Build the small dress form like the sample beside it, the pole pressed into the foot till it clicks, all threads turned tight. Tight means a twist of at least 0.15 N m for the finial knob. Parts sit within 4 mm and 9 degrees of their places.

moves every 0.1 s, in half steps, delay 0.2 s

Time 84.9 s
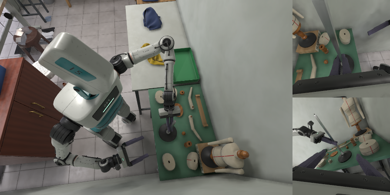C567 R493751271589518541521565427128e360753254 L534752296510579439401501485008e526670406

hold
L502526508
L502512508502500501500
L502504506
L499496504
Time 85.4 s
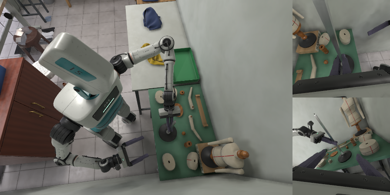C567 R493751271589518541520565427128e360753254 L535752296510579439401501485008e526671407

hold
L499496504502500499500
hold
hold
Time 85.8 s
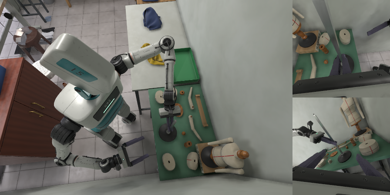C567 R493751271589518541520565427128e360753254 L535752296510579439401500485008e526671407

L499506502504500499500
L497516505
L498522507504500501500
L500530508
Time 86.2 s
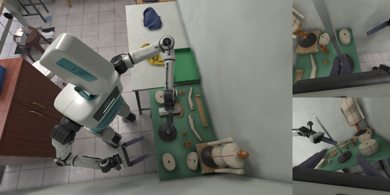C567 R493751271589518541520565427128e360753254 L534752296510578439401501485008e526671407

L498540509507500502500
L499546511
L499548511
hold
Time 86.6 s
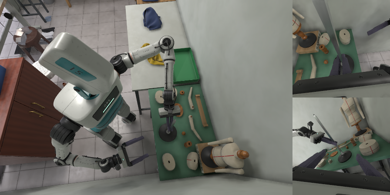C567 R493751271589518541521565427128e360753254 L534752296510578438401501485008e526671407

hold
L500528506506500500500
L501514504504500499500
L501502504
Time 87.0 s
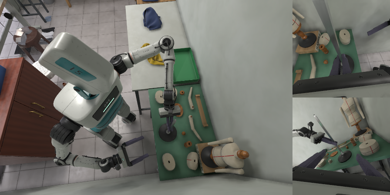C567 R493751271589518541520565427128e360753254 L535753296509578438401500485008e526672407

L502494501502500499500
L502492501
hold
hold
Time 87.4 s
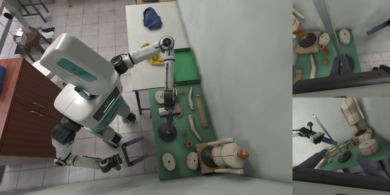C567 R493751271589518541520565427128e360753254 L535753296509578438401500485008e526672408

L502494501
L502500499502498499540
L502500501502498499540
L502500501502500499540
L502500501502500499540
L502500501502500499540
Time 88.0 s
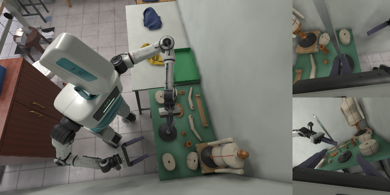C567 R493751271589518541520565427128e360753254 L535753296509578438401500485008e526672408

L498502501502500499521
hold
hold
L499498502
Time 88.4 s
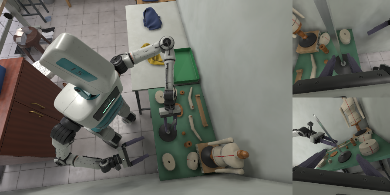C567 R493751271589518541520565427128e360753254 L535753296510578439401501485050e526672407

L497478518
L496458537e479482545
L502452551501498496500
L512462559504494491500
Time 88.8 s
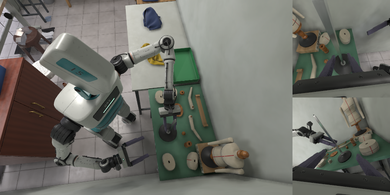C567 R493751271589518541520565427128e360753254 L534749299510578438401501485050e524670412

L536492561506488484500
L556518559506482478500
L563524549499478475500
L564518536490476478500e485548537
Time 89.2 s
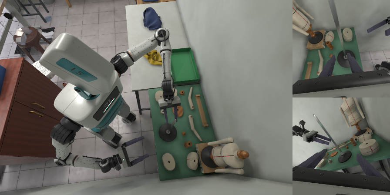C567 R493751271589518541520565427128e360753254 L541745313524578442404513477050e518671424

L557512519479478483500
L550508509472482487500
L540502501467488493500
L533502499465492495500
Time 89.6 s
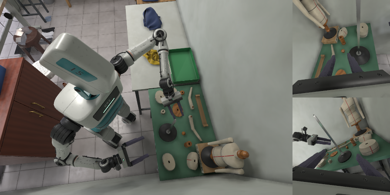C567 R493751271589518541520565427128e360753254 L554748319543565438411521459050e515681431

L526500497465498499500
L520500497465506501500
L514502498472514504500
L508504500476518504500
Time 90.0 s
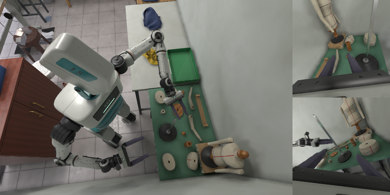C567 R493751271589518541520565427128e360753254 L559748318546549426412511453050e511689436

L509504502483520507500
L513514509492526508500
L530510512499528511500e516498483
L558510521510520512500
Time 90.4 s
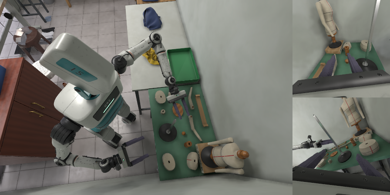C567 R493751271589518541520565427128e360753254 L561750319532539414406501465050e509693438

L566512527517510510500
L540504516
L512502505504500501500
hold
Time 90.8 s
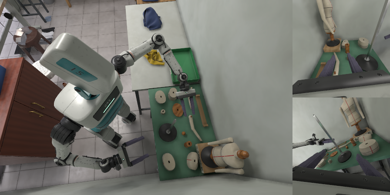C567 R493751271589518541520565427128e360753254 L573752323518547413403496477050e514690432

hold
hold
hold
L498500499
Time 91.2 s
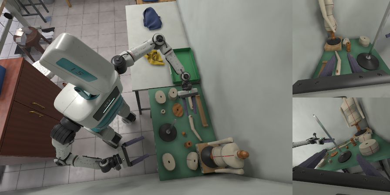C567 R493751271589518541520565427128e360753254 L573752323518547414403496477050e514690432

hold
hold
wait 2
Le495516504
Le493524506
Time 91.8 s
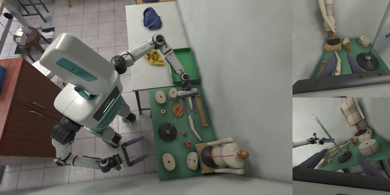C567 R493751271589518541520565427128e360753254 L573752323518547414403496477050e514690432

Le491526507
hold
Le493524504
hold
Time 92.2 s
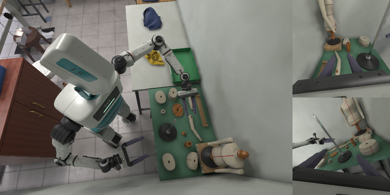C567 R493751271589518541520565427128e360753254 L573752323518548414403496477050e513695434

Le494526502
Le492528502
Le492526502
Le494526500
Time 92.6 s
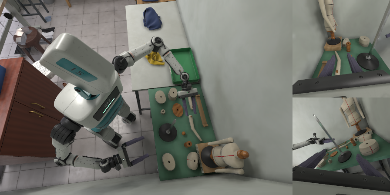C567 R493751271589518541520565427128e360753254 L573752323518548414403496477050e511700434

Le492530500
Le491530498
L499498498e489532499
Le491534496
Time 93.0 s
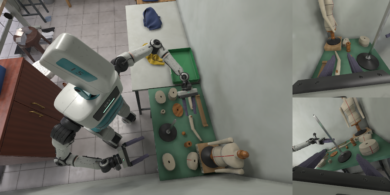C567 R493751271589518541520565427128e360753254 L573752323518548414403496477050e509706434

Le490536494
Le488540493
Le487544489
Le486546485
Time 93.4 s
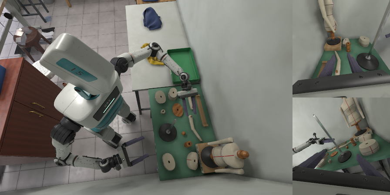C567 R493751271589518541520565427128e360753254 L573752323518548414403496477050e507714433

Le484550481
Le483554478
Le482554474
hold
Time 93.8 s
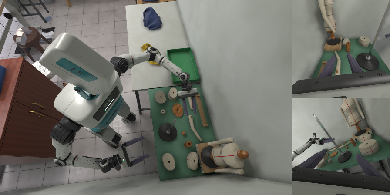C567 R493751271589518541520565427128e360753254 L573752323518548414403496477050e503725430

hold
hold
L500502494500502500518
L497510466504508499500
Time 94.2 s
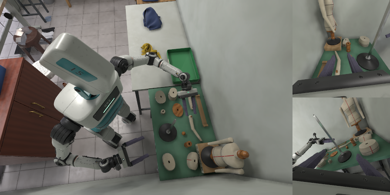C567 R493751271589518541520565427128e360753254 L573752323518548414403496477050e502729428

L490520434510516497500
L488524418512520497500
L489524416512518499500
L488524418514518498500
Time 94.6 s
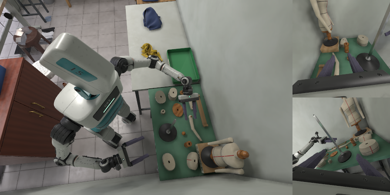C567 R493751271589518541520565427128e360753254 L571757309508553416401498489068e508731417

L488522420514518498500
L490522420512518497500
L490522426512516497500
L493514454508510498500
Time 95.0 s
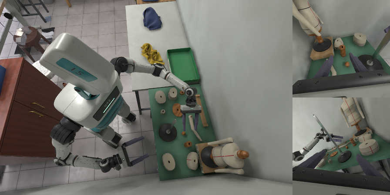C567 R493751271589518541520565427128e360753254 L569761293499560420400500501068e516731399

hold
hold
hold
hold
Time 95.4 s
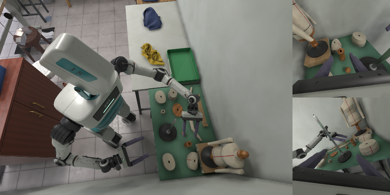C567 R493751271589518541520565427128e360753254 L568763288496563422400500506068e518729392

L500500500
L499510488
L499528467
L499540451500502500500
L496542447502502501500
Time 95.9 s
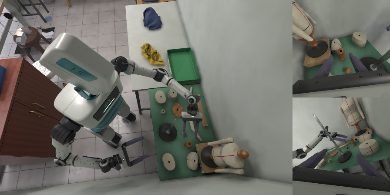C567 R493751271589518541520565427128e360753254 L568765284496562422400500506068e518730389

L495538454
L498530463
L500520477
hold
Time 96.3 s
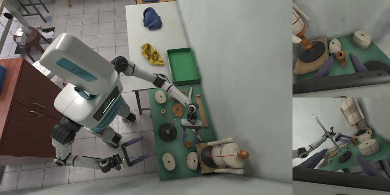C567 R493751271589518541520565427128e360753254 L567774274494563423400499507068e517731379

L499502498
L500500500500500500460
L500500500500500500460
L500500500500500500460
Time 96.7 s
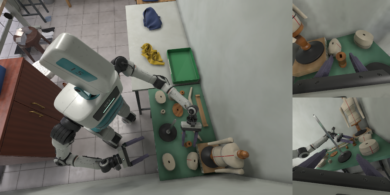C567 R493751271589518541520565427128e360753254 L568775273495563423400500507068e517731377

hold
L501500502500500500460
L500500500500500500490
L500500500500500500490
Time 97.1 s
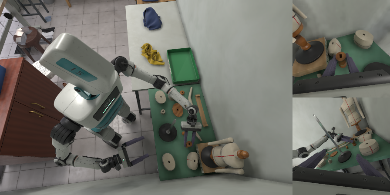C567 R493751271589518541520565427128e360753254 L568775273495563423400500507037e517731377

L500500500500500500490
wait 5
L500468500e503496503
L499436502e509490510
L494416508500498500500
L490412517500496500500
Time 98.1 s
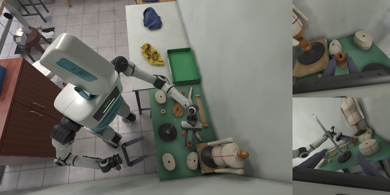C567 R493751271589518541520565427128e360753254 L567766273495563423400500506037e518730379

L483412530500496500500
L479412537498494501500
L476412540498494501500
L476412540501494502500
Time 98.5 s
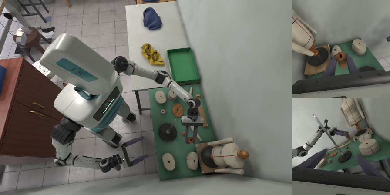C567 R493751271589518541520565427128e360753254 L564749279499563422400500502037e521726388

L475410538501494502500
L477410537500492500500
L478412539500492500500
L478412539501494502500
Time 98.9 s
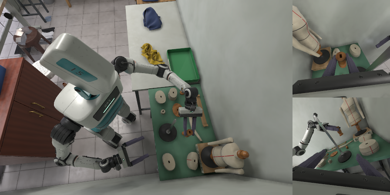C567 R493751271589518541520565427128e360753254 L558727289504563423400500495037e522720397

L476410540501494502500e509470516
L476410540500492500500
L478412539500492500500
L478412539500494500500
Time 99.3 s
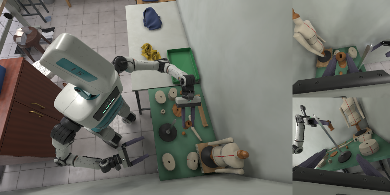C567 R493751271589518541520565427128e360753254 L553707298509563423401500489037e524713402

L477412537500494500500
L479418537501494502500
L486448523501496502500
hold
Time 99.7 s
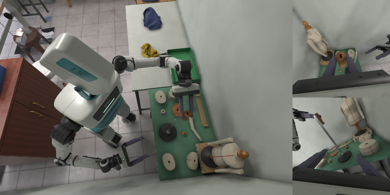C567 R493751271589518541520565427128e360753254 L548689306512563424401500484037e527704404

hold
hold
L492468494
L482440486
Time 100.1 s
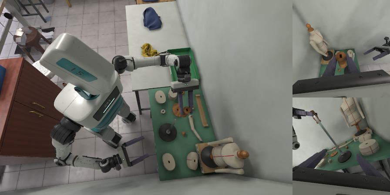C567 R493751271589518541520565427128e360753254 L548689306512564424401499484037e527702404

L469440478499500498500
L461456471
L455476467
L453494465498502501500
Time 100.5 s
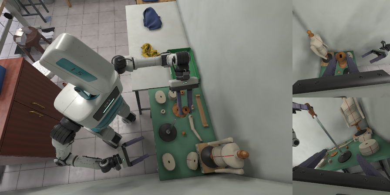C567 R493751271589518541520565427128e360753254 L542677301512563424401500484037e530695397

L466510476
L482518488
L495522497
L500522500
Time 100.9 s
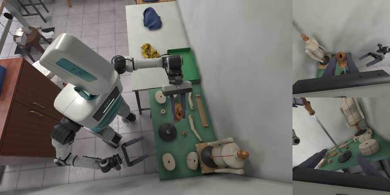C567 R493751271589518541520565427128e360753254 L535678296512563423401500485037e530695394

L500524500
L500522500
L500514500
hold
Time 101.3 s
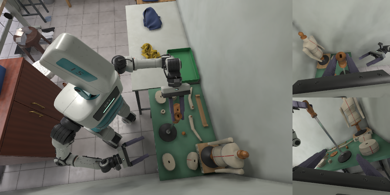C567 R493751271589518541520565427128e360753254 L535683296512563423401500485037e529698396

hold
L500532500
L500568500
L502582499
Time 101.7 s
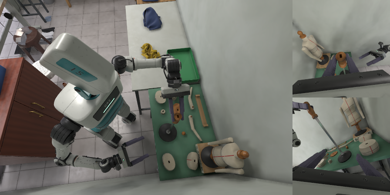C567 R493751271589518541520565427128e360753254 L535686296512563423401500485037e529700397

L499580498
L499580498
L501580498e476548527
L502580499
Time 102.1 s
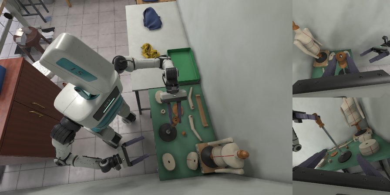C567 R493751271589518541520565427128e360753254 L535706296512563423401500485037e525711405

L501580498
L501580498
L501580498
L501580498
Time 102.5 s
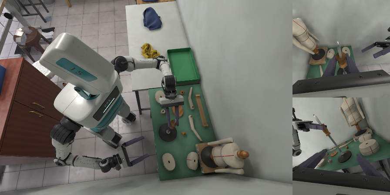C567 R493751271589518541520565427128e360753254 L535722296512563423401500485037e519719411

L501580498
L501580498
L501580498
L501580498
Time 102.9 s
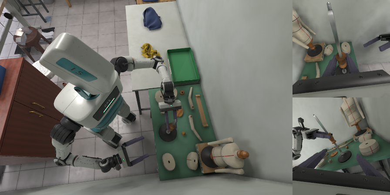C567 R493751271589518541520565427128e360753254 L535739296512563423401500485037e513726416

L501580498
L501580498
L501576498
L503560497
